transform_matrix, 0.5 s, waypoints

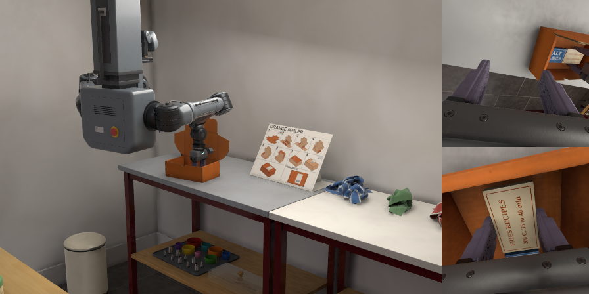R 506 -45 31, 0 0 -100, -100 -3 0, 57. L 531 276 209, 1 -34 -94, 3 -94 34, 72. Base. Camera -1683 -1735 790, 80 56 -22, 58 -82 0
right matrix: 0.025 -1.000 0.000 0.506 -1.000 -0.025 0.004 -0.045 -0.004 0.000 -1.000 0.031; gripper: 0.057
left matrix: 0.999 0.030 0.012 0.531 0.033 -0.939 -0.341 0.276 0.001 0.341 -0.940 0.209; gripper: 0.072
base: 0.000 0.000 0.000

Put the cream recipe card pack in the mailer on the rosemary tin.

right matrix: 0.025 -1.000 0.001 0.506 -1.000 -0.025 0.004 -0.046 -0.004 -0.001 -1.000 0.031; gripper: 0.072
left matrix: 0.999 0.031 0.012 0.532 0.033 -0.939 -0.341 0.276 0.001 0.342 -0.940 0.210
